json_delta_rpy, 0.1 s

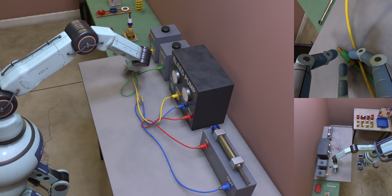R 508 425 880, -16 69 -70, 17 -68 -71, 25, tips 0 -20 147, 18 10 147, -17 10 147. Base. Camera 363 -894 1931, 13 70 -70, 99 -16 1

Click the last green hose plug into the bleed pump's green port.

{"arm": {"position": {"x": 0.0, "y": 0.3, "z": -3.8}, "grip": 0.18}}
